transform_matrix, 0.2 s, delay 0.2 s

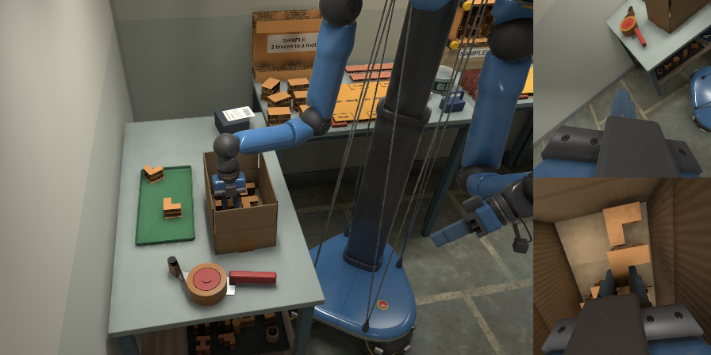R 408 -382 71, 14 11 -98, 60 -80 -1, 23. L 506 188 337, 36 -67 -65, -85 5 -52, 0. Base. Camera 1234 98 1048, -69 -30 -66, -43 90 3
right matrix: 0.786 0.602 0.137 0.408 0.592 -0.798 0.114 -0.382 0.178 -0.008 -0.984 0.071; gripper: 0.023
left matrix: -0.383 -0.852 0.357 0.506 -0.739 0.052 -0.671 0.188 0.554 -0.521 -0.650 0.337; gripper: 0.000
base: 0.000 0.000 0.000

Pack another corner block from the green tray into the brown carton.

right matrix: 0.785 0.603 0.139 0.408 0.595 -0.797 0.101 -0.384 0.172 0.004 -0.985 0.037; gripper: 0.034
left matrix: -0.383 -0.852 0.356 0.506 -0.739 0.052 -0.671 0.188 0.554 -0.521 -0.650 0.337
